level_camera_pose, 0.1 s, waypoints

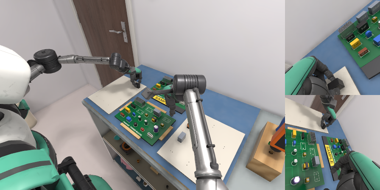R 66 408 389, 1 100 3, -11 -3 99, 22, tips 15 21 124, 15 73 125, 6 43 74, -10 40 65, -22 39 60. L -83 505 703, -1 100 0, -68 -1 -73, 3, tips 15 -34 124, 16 -61 125, 6 -43 71, -10 -40 62, -21 -40 57. Base. Camera 551, -6 64 76, 100 10 0
R516602347501600503489497599022t500500500i500500500m500500500r500500500l500500500 L479626426499600500432499427003t500500500i500500500m500500500r500500500l500500500 B500500500

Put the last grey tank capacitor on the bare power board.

R525612334500600500434500575023m500501499r500500501 L479626426499600500432499427000t502488496i502511496m500500496r500500496l501499497
